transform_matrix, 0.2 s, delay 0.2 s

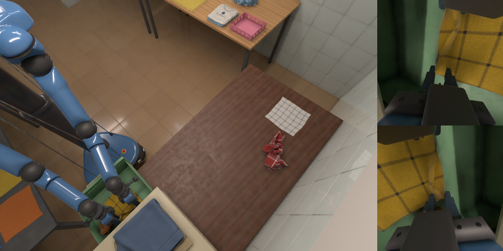R 696 -71 58, 41 4 -91, 91 0 41, 26. L 695 66 57, 41 -4 -91, -91 0 -41, 26. Base. Camera 1028 303 1232, -35 24 -90, 70 71 -8
right matrix: -0.020 0.913 0.408 0.696 0.999 0.004 0.040 -0.071 0.035 0.408 -0.912 0.058; gripper: 0.026
left matrix: -0.015 -0.914 0.405 0.695 -0.999 -0.002 -0.042 0.066 0.039 -0.406 -0.913 0.057; gripper: 0.026
base: 0.000 0.000 0.000

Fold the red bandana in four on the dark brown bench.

right matrix: -0.022 0.913 0.407 0.695 0.999 0.006 0.041 -0.071 0.035 0.408 -0.912 0.076
left matrix: -0.015 -0.914 0.406 0.693 -0.999 -0.002 -0.041 0.065 0.039 -0.406 -0.913 0.076
